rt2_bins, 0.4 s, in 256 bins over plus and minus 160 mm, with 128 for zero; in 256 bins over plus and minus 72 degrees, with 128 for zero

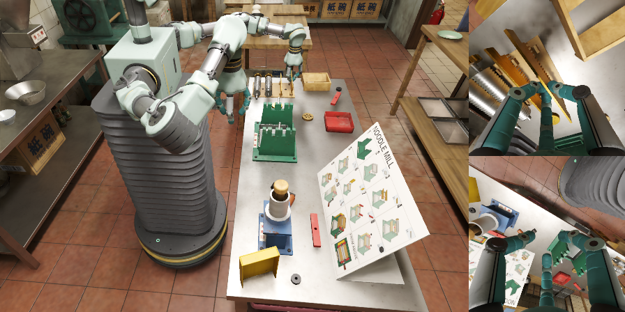R 363 -266 341, 0 0 -100, 0 100 0, 44, tips 0 -30 147, 26 15 147, -26 15 147. L 605 441 76, 0 0 -100, 100 0 0, 0, tips 0 10 146, 5 -4 146, -5 -4 146. Base. Camera 448 -985 853, -8 72 -69, 100 9 -3

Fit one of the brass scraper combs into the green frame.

0 128 128 128 128 128 128 176 128 128 128 128 128 128 128 128 128 123 69 171 128 128 128 200 128 128 128 128 128 128 128 128 128 128 128 128
